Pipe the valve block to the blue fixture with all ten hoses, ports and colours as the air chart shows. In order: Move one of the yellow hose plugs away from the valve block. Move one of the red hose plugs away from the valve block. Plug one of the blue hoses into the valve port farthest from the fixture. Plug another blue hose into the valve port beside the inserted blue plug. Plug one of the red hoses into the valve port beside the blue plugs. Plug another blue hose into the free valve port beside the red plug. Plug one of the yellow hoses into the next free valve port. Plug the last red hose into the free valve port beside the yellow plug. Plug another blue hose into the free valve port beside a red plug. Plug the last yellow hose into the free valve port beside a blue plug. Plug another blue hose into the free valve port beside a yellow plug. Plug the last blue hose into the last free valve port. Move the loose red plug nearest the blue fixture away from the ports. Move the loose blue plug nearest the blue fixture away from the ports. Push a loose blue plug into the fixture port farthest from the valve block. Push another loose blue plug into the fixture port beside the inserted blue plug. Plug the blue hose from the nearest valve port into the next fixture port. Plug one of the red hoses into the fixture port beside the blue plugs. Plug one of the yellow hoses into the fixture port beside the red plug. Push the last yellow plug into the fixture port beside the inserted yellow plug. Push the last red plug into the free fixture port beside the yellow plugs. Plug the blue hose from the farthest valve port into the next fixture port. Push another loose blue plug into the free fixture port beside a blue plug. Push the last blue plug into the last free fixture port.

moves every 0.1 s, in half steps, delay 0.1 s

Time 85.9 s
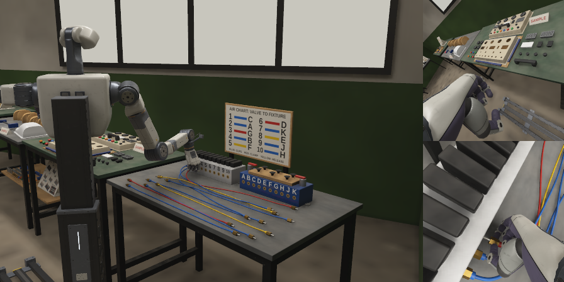C513 R470676809476586545559550437000t517539604i518562607m507545562r490542556l478542551e429627729 L268605791500600500516500401016t517475606i517432607m506456574r490460566l479461560e210552709

hold
hold
hold
R502498501500506500500
R504498501500512500500
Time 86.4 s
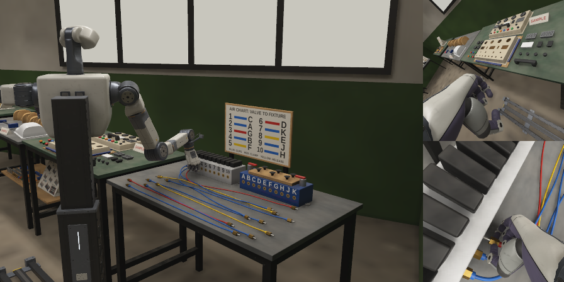C513 R470676809476586545559550436000t517539604i518562607m507545562r490542556l478542551e429627729 L268605791500600500516500401016t517475606i517432607m506456574r490460566l479461560e210552709

R503498503500510500500
R505500505
R506500508
R508500509
R510498509500502500500
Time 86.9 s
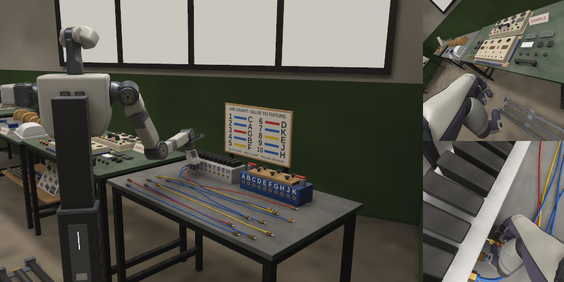C513 R471676811478586547555550433000t517539604i518562607m507545562r490542556l478542551e429627731 L268605791500600500516500401016t517475606i517432607m506456574r490460566l479461560e210552709

R508498509499504502500
R506498508
R504498507500502500500
hold
R503500505
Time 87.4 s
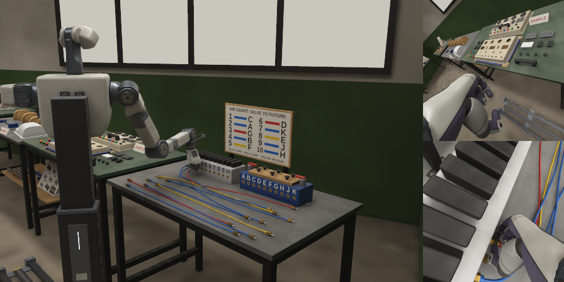C513 R472675812479586547553550432000t516539604i518563607m507545562r490542556l478542551e429625734 L267605791500600500516500401016t517475606i517432607m506456574r490460566l479461560e210552709

R503500505503500503500
R508498509514500516500
R513498512529502531500
R515496513536506541500
R514496510531506538500t506522485i506475482r500501499
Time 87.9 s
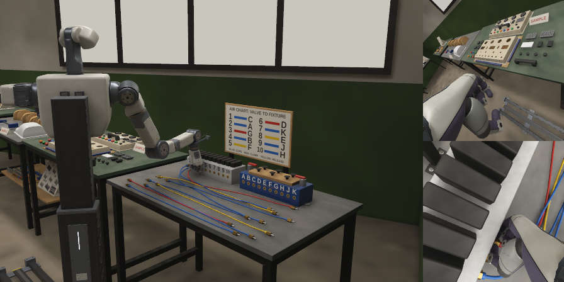C513 R473675813467575558543566439000t516539604i518563607m507545562r490542556l478542551e430625733 L267605791500600500516500401016t517475606i517432607m506456574r490460566l479461560e210552709

R511498513490506499500
R510498517456506465500
R510498515488504492500e512488516
R515498513532502532500
R516498511510500507500
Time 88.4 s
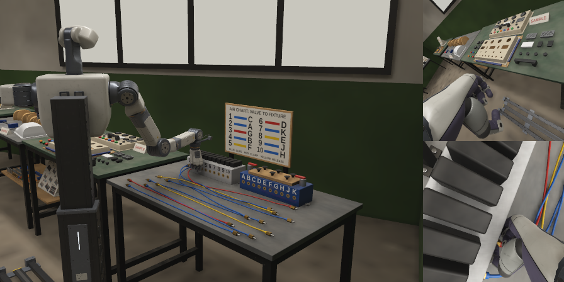C513 R473675814466575557536567435000t514540604i518563607m507545562r490543555l478542551e431624736 L267605791500600500516500401016t517475606i517432607m506456574r490460566l479461560e210552709

R513498512472498465500
R509500511494496486500
R508502509536494527500
R511500505539496530500
hold
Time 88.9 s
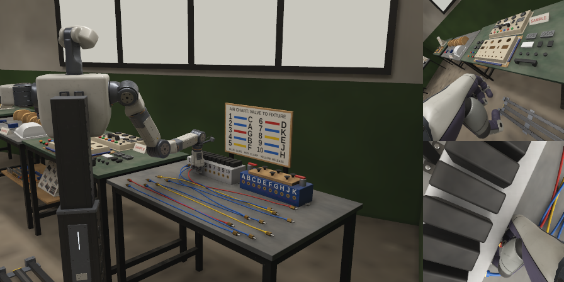C513 R474675814461566564534575443000t514539604i518563607m507545562r490543555l478542551e432624734 L267605791500600500516500401016t517475606i517432607m506456574r490460566l479461560e210552710

hold
hold
R503500503502496499500
R499500498505494497500
R495500495505494495500
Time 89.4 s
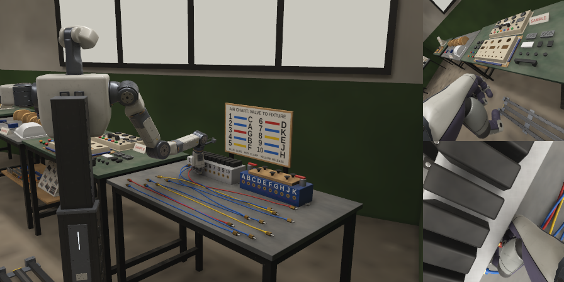C513 R474675814459563566534578447000t515539604i518563607m507545562r490543555l478542551e431625732 L267605791500600500516500401016t517475606i517432607m506456574r490460566l479461560e210552709

R492500491505496497500t508522485
hold
hold
hold
hold
R501500502494502498500
